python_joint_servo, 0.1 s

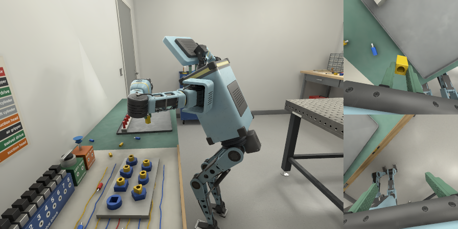R joints 160 66 -85 123 -48 115 -113, 307 -303 331, 0 0 -100, 0 -100 0, 110. L joints 120 68 -81 132 -81 97 47, 372 286 127, 0 -1 -100, -31 -95 1, 25. Torso joints 398. Base. Camera -337 1185 528, 48 -81 -33, -87 -49 -4
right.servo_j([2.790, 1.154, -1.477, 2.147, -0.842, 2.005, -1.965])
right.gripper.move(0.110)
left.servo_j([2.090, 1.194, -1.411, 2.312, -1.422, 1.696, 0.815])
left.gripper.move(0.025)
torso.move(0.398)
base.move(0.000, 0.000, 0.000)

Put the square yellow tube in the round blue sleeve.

left.servo_j([2.062, 1.378, -1.386, 2.259, -1.444, 1.719, 0.663])
left.gripper.move(0.016)
